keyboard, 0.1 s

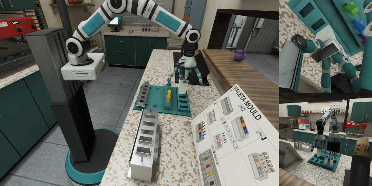R 274 379 750, 1 100 0, 20 0 98, 24, tips 0 -20 146, 92 -30 144, 10 17 146, -10 17 146, -95 -31 143. Base. Camera 561, 0 54 84, 100 0 0

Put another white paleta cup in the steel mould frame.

> a13 r4 s19 x15 middle 0 -1 -1 little 1 0 1
